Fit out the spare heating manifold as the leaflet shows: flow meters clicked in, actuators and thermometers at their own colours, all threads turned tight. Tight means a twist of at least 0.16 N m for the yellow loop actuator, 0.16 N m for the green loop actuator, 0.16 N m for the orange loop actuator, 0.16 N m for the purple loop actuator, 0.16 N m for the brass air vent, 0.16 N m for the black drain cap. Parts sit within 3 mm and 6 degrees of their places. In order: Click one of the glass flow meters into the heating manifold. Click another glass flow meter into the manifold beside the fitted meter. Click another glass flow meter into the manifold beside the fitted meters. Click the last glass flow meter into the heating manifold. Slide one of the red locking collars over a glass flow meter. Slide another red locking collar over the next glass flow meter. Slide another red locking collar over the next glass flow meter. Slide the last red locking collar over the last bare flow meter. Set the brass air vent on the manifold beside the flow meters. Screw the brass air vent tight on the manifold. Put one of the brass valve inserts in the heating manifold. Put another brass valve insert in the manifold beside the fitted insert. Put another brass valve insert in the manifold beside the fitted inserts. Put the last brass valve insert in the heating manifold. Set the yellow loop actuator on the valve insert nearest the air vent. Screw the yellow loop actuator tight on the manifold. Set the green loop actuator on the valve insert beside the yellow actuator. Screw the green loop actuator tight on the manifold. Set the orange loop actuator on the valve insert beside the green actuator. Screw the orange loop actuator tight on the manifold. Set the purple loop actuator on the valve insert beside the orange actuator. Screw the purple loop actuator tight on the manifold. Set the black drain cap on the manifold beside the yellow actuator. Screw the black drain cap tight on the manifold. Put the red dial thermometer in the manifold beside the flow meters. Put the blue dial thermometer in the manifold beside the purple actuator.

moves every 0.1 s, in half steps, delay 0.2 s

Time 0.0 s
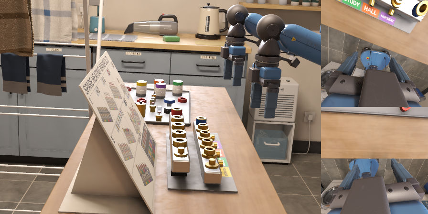C516 R569595676500600500482500598094e646560677 L577595580500600500482500598094e654555575

hold
R500496500499500502500 L498494499
R499490502498500506500 L494484498499500502500
R497476505499500512500 L479464494498498508500
R494460509500500516500 L461442490496496514460
R492446514498500522500 L442430484495496519460
R490436522495500526500 L424426482495496526460
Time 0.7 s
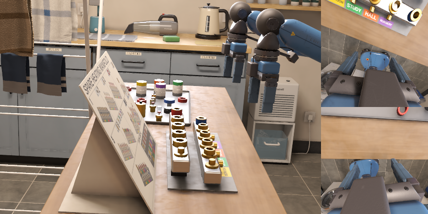C516 R569591676493600499482499598094e647560678 L573589579496600499481500598087e653554575

R489434526496500524500 L416428480494494529469
R489438526496500522500 L415428477492494529500
R491452525495500517500 L425440480493494525500
R495472519496500514500 L438458483494496521500
R496488514497500510500 L459476489496498515500
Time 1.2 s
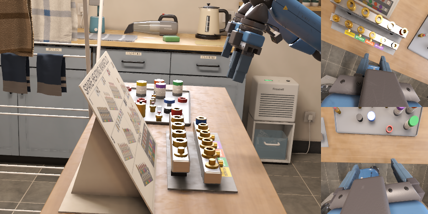C516 R566574683472596496483499598094e649561680 L552570574472596493476500597034e642547575

R498496506 L481490495497498510500
R499500502499500502500 L494498498
R500500500
hold
L500500500
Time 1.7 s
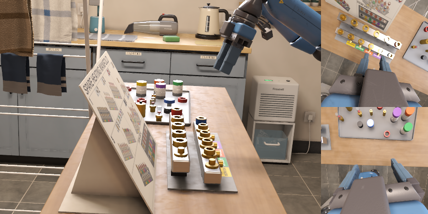C516 R565572685466594494482500598094e651561681 L545565572463592490474500597034e639544575

hold
B501498499
B504492498
B508483496
B511475493
B514467491
B518460489
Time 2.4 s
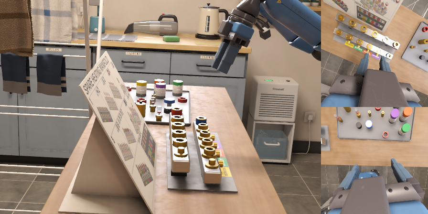C516 R564571688466594495483499599094e649561685 L543565575463592491475500597034e636544578

B521454488
B523449486
B525445485
B526442484
B527439484
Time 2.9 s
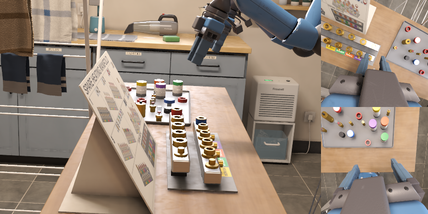C516 R552572716466594496487500599094e637561708 L526565604463592492479500598034e620544602

B527437483
B528437483
B527438483
B526440484
B525444485
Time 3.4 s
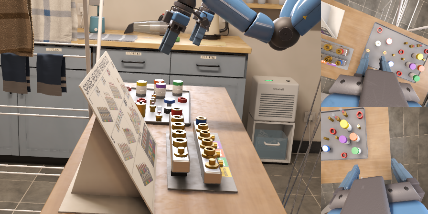C516 R538572757466594498494500600094e623561743 L504565647462592494485500599034e599544639

B524448486
B521453487
B518460489
B515467491
B512474493
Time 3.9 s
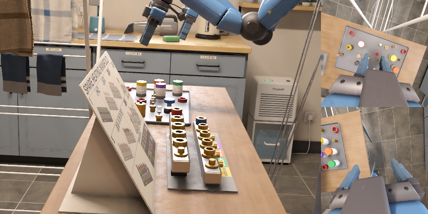C516 R527572794466594500499500600094e611561776 L488566686462592496491500600034e581544673

B508482495
B504490497
hold
hold
hold
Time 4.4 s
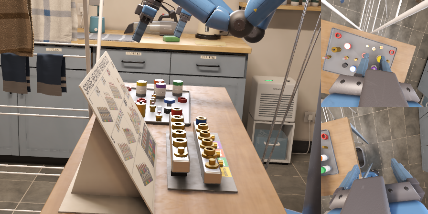C516 R523572810466594500502500600094e607561789 L481566703462592497493501600034e574544687

hold
hold
hold
R500502502 L500502502
R502512498e500512500 L502512498e500512500
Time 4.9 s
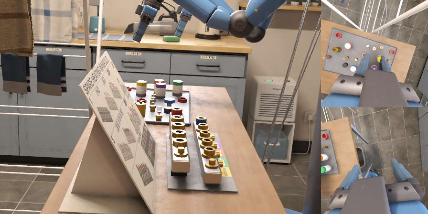C516 R524572809466594501502500600094e607561789 L482565702462592497493500600034e575544687

R502526498e500528500 L502526498e500528500
R500538498e500540500 L500538498e500540500
R498548500e502544498 L498548500e502544500
R500552502e504544498 L498552502e502544498
R500544502e502542500 L500546502e502542500
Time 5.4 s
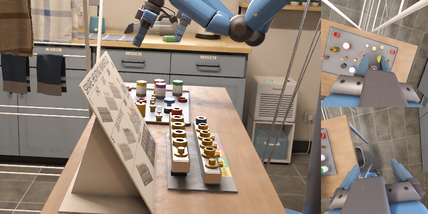C516 R524578810466594501502500600094e607567789 L482571702462592497493500600034e575549687

R500540500e500540500 L502540500e502542500
R500538498e500540500 L502538498e500540500
R502538498e500540500 L502538498e500540500
R500536500e500540500 L500538500e500540500
R500538500e500540500 L500538500e500540500
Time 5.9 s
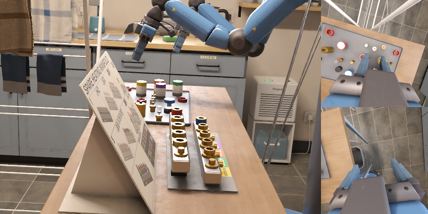C516 R523591810466594501502500600094e608578789 L482584703462592497493500600034e575561687

R500540500e500540500 L500538500e500540500
R500534500e498540502 L500534500e498538500
R500522500e492534501 L500522500e496532502
hold
R502500500
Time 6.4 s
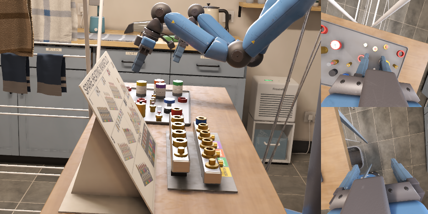C516 R523601810466594501502500600094e608589789 L482595702462592497493500600034e575572687

hold
hold
hold
L496502500500500502500
L490506499500500504500
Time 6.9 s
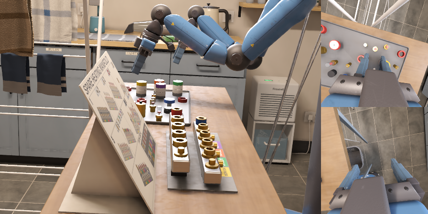C516 R524602810466594501502500600094e607591789 L481595702462592497493500600034e574574687

L480512497499498508500
L470520496499496510500
L470522496499498510500
L476520496499498510500
L486516497
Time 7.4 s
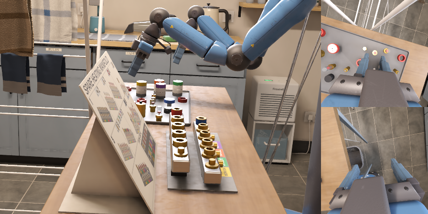C516 R524602810466594501502500600094e607592789 L477598702457590496492500600034e574574687

L496508500
hold
hold
hold
L500500500
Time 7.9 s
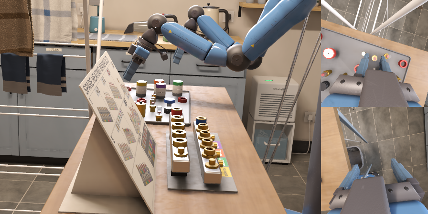C516 R524602810466594501502500600094e607592789 L474601701454588496491500600034e575575687

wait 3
L500504506
L497510510
L497524508
L500536502
L502544500
L500540498500500502500
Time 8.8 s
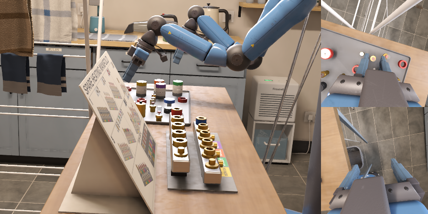C516 R524602810466594501502500600094e607592789 L473604703454588496491500600034e575575687

L500528500
L502514500
hold
hold
L500500500500500500466
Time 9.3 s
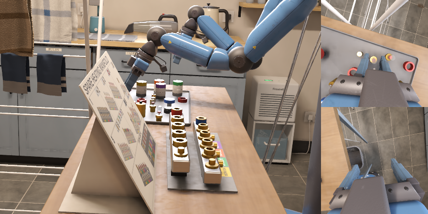C516 R524602810466594501502500600094e607592789 L473613703453588496491500600034e577576687

hold
hold
hold
hold
hold
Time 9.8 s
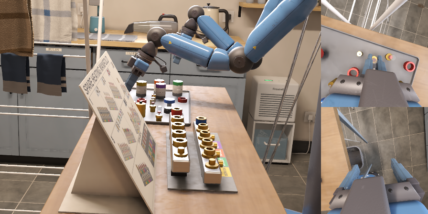C516 R524602810466594501502500600094e607592789 L473613703453588496491500600015e577576687

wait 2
L500490498
L500478496
L503458486500498500500
L508442470500496500500
L514434447500494500500
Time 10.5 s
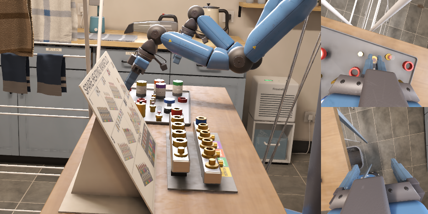C516 R524602810466594501502500600094e607592789 L473610702453588495491500600014e577576687

L519434427500490500500
L522438415500488498500
L524444407500488498500
L525454401500488500500
L525466397498486500500
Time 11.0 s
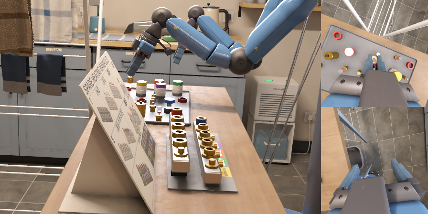C516 R524602810466594501502500600094e607592789 L478593685454588492483500599014e576577681

L527482396498484500500
L527494394500484500500
L527498392500486500500
L527500392500486500500
L527500392500486500500
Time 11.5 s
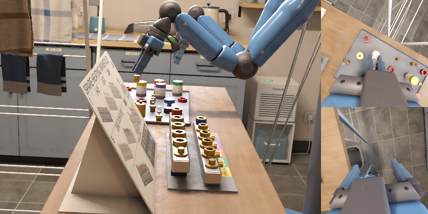C516 R524602810466594501502500600094e607592789 L485587656455588486470500595014e578578670

L527498394500486500500
L529498394498486500500
L529498392498486500500
L527500394500486500500
L527500394500484500500
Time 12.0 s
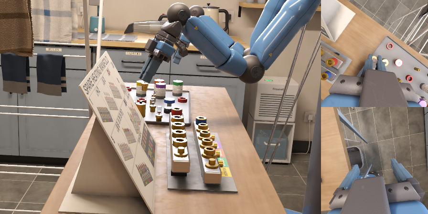C516 R524602810466594501502500600094e607592789 L493587626457588480458500591014e581579659

L527498394500484500500
L527498394498486500500
L529498394498486500500
L529498394500486500500
L529498394500486500500
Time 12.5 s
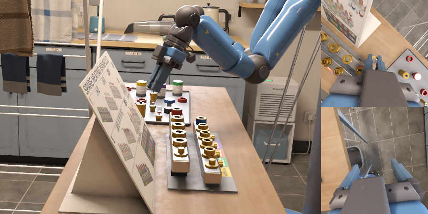C516 R524602810466594501502500600094e607592789 L500587596460588474446500584014e583577647

L527498394500486500500
L529498394500486500500
L529498394498486500500
L529498394498486500500
L527500396498484500500
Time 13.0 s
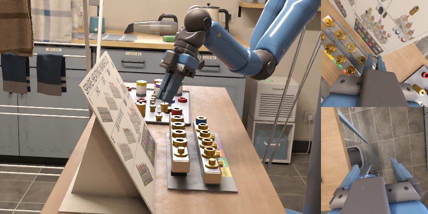C516 R524602810466594501502500600094e607592789 L508587567464588470435500576014e583571633

L527506398500486500500
L527512402500488502500
L522516417498488502500
L516518439498490500500
L510512465
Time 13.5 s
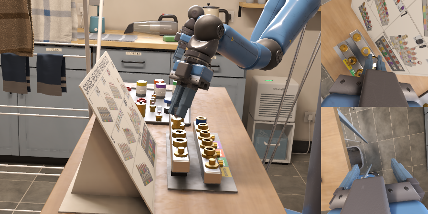C516 R524602810466594501502500600094e607592789 L515589539468588465426499567014e584560619

L503506484
L500502496
hold
L500498500
hold
hold
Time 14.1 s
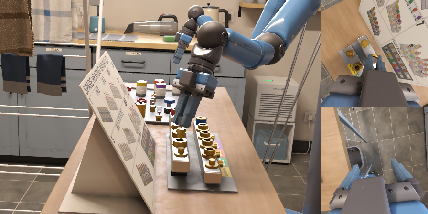C516 R524602810466594501502500600094e607592789 L517592531470588464423500564014e584555614

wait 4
L500502500
L498506500
L498508500
L500508500
L502510500
L502510500
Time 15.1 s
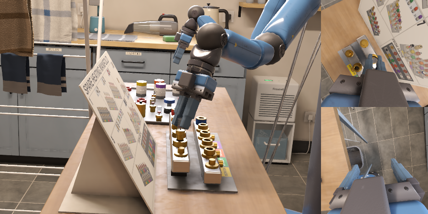C516 R524602810466594501502500600094e607592789 L517593531470588464423500564014e584555614

L500510500
hold
L500500500
hold
hold
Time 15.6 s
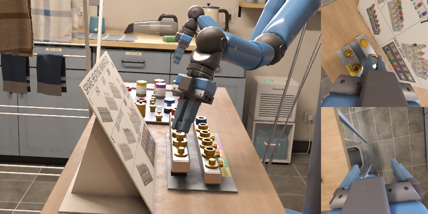C516 R524602810466594501502500600094e607592789 L517595531470588464423500564014e584555614

hold
L500500500
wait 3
L502504498
L502512498
L500516500
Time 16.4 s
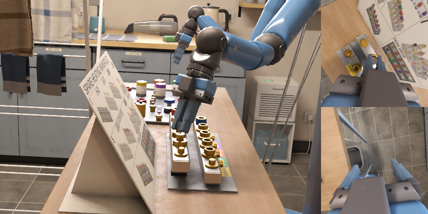C516 R524602810466594501502500600094e607592789 L517595531470588464423500564014e584555614

L500518500
L500524500
L500528500
L500530498
L500528498
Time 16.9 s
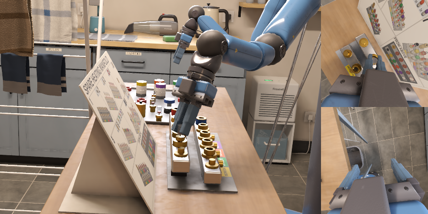C516 R524602810466594500502500600094e607591789 L517597531469587463423500564014e584556614

L500518498
L500510498
L500500498
L500494498
L500492500
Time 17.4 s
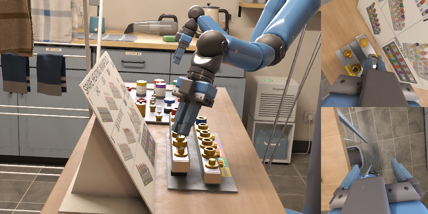C516 R524602810466594501502500600094e607592789 L517597531469588463423500564014e585556614

hold
hold
L500492498502500498512
hold
hold
hold
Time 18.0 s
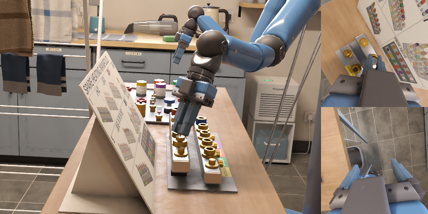C516 R524602810466594501502500600094e607592789 L517597531469588464423499564014e585556614

hold
L502500502
hold
hold
hold
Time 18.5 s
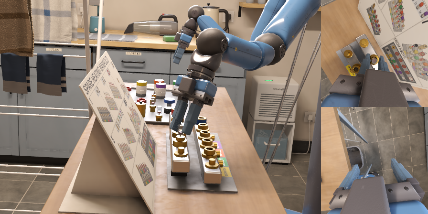C516 R524602810466594501502500600094e607591789 L517596531469588464423500564026e584555614

L500494500
L500484502
L500470504
L499460508
L498466524500504500500
L495480546500506498508
